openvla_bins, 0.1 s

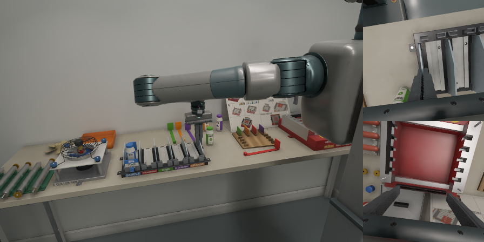R 761 -121 1327, 6 92 38, -98 12 -14, 128. L 91 113 1121, 6 92 38, -98 12 -14, 3. Base. Camera 601, -6 -92 -38

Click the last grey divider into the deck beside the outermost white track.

128 128 128 128 128 128 255 128 130 128 128 128 128 0 128 128 128
